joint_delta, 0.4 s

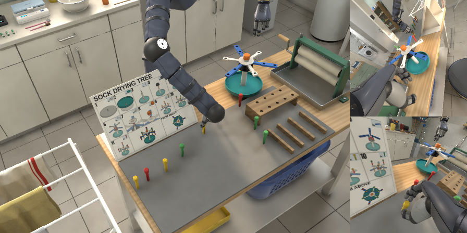R joints 43 64 -81 61 125 -77 -103, 345 -447 948, -34 0 -94, 2 100 -1, 27, tips 15 25 124, 24 67 125, 7 67 125, -10 40 66, -22 39 59. L joints 21 50 -38 115 74 -66 -38, 405 159 1061, 0 0 -100, -20 98 0, 35, tips 15 -22 124, 23 -72 125, 6 -72 125, -10 -40 66, -21 -39 60. Torso joints 936. Base. Camera 685 -1386 1984, -32 63 -71, 91 41 -5

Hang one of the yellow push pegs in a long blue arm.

R498497500496499501498486t500504500i500491500m500491500r500500500l500500500 L500500500500500500500500t500500500i500500500m500500500r500500500l500500500 B500500500
